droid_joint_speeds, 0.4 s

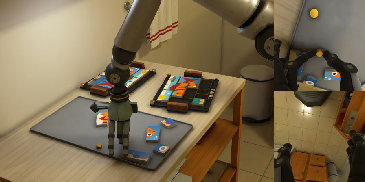R joints 129 0 -110 107 -59 32 109, 405 73 1056, 0 0 -100, 0 100 0, 126, tips 0 -75 145, 23 74 147, 0 74 147, -23 74 147. L joints 12 129 -96 107 -7 22 -89, 46 688 886, 0 -1 -100, 99 14 0, 14, tips 0 17 145, 23 -87 140, 0 -15 146, -23 -87 141. Torso joints 738. Base. Camera -1029 273 1632, 85 28 -45, 29 -96 -6

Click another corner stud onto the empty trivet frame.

[0.00, -0.01, 0.00, -0.01, 0.00, 0.00, -0.01, 0.00, 0.000, 0.000, 0.000, 0.000, 0.000, 0.000, 0.000, 0.000, 0.000, 0.000, 0.000, 0.000, -0.08, 0.16, 0.35, 0.20, -0.21, -0.02, 0.26, 1.00, 0.000, 0.000, 0.000, 0.000, 0.000, 0.000, 0.000, 0.000, 0.000, 0.000, 0.000, 0.000, 0.000, 0.000, 0.000, 0.000]
